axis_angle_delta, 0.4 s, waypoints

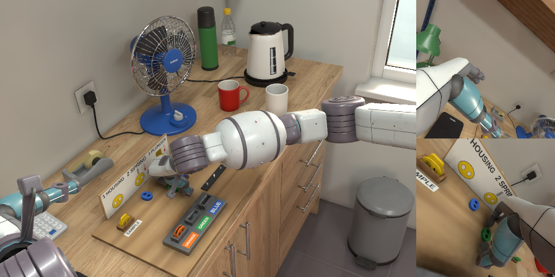R 861 -242 14, -5 -34 -94, 97 -22 3, 27, tips 24 25 133, 25 91 135, 9 54 93. L 814 241 456, 31 -87 -37, -94 -34 1, 119, tips 21 13 152, 30 -130 154, 6 -130 154. Camera 357 549 873, 35 -72 -60, -92 -38 -8

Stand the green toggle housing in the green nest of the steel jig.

right position: 0.0 0.0 -0.1; gripper: 1.9; thumb: 0.0 0.5 0.0; index: 0.0 -0.5 0.0; middle: 0.0 0.0 0.0
left position: 0.0 0.0 0.0
